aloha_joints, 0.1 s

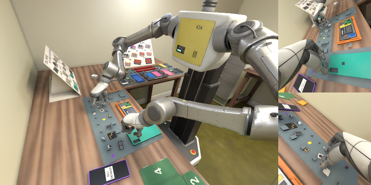R joints 45 49 -75 109 23 -50 71, 612 -116 31, -3 14 -99, 95 32 2, 8, tips 17 33 122, 18 69 124, 6 47 80, -11 43 71. L joints 50 62 -78 119 51 -36 18, 546 160 54, 0 0 -100, -50 87 0, 2, tips 17 -37 122, 19 -65 124, 7 -47 80, -11 -44 71. Torso joints 735. Base. Camera 744 496 528, -45 -71 -54, -86 50 7
[0.865, 1.081, -1.370, 2.081, 0.888, -0.620, 0.313, 0.02, 0.017, -0.037, 0.122, 0.019, -0.065, 0.124, 0.007, -0.047, 0.080, -0.011, -0.044, 0.071, 0.787, 0.852, -1.304, 1.904, 0.406, -0.874, 1.241, 0.08, 0.017, 0.033, 0.122, 0.018, 0.069, 0.124, 0.006, 0.047, 0.080, -0.011, 0.043, 0.071, 0.735, 0.000, 0.000, 0.000]

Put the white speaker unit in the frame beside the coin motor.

[0.866, 1.082, -1.370, 2.082, 0.889, -0.621, 0.313, 0.02, 0.018, -0.037, 0.122, 0.019, -0.065, 0.124, 0.007, -0.047, 0.080, -0.011, -0.044, 0.071, 0.782, 0.846, -1.305, 1.898, 0.399, -0.872, 1.240, 0.08, 0.016, 0.033, 0.122, 0.018, 0.068, 0.124, 0.006, 0.047, 0.080, -0.011, 0.043, 0.071, 0.734, 0.000, 0.000, 0.000]
